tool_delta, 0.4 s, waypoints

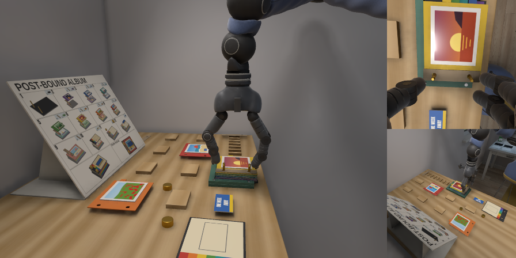R 105 223 625, 1 100 0, 99 -1 -15, 77, tips 0 -51 176, 15 52 178, -15 45 179. Base. Camera 295, 0 23 97, 100 1 0

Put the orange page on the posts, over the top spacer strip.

R474441465500500500505t500498500i500500500m500506500 B500500500
